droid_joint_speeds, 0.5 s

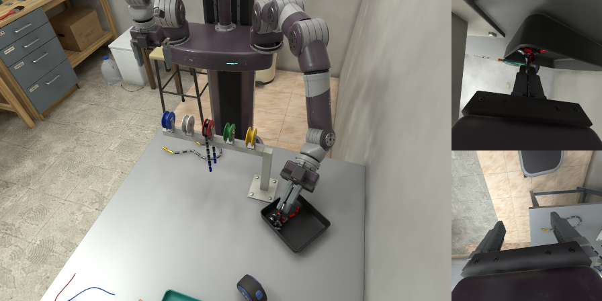R joints -4 -6 7 135 0 44 4, 294 -173 234, 0 0 -100, 0 100 0, 94. L joints 25 66 11 70 -70 -45 34, 676 316 57, 81 -35 -48, 40 91 1, 7. Torso joints 685. Camera 1099 275 742, -65 -17 -74, -21 98 -4

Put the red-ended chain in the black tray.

[0.00, 0.00, 0.00, 0.00, 0.00, 0.00, 0.00, 0.00, 0.01, 0.07, 0.00, -0.05, 0.01, -0.01, -0.01, 1.00, 0.000]
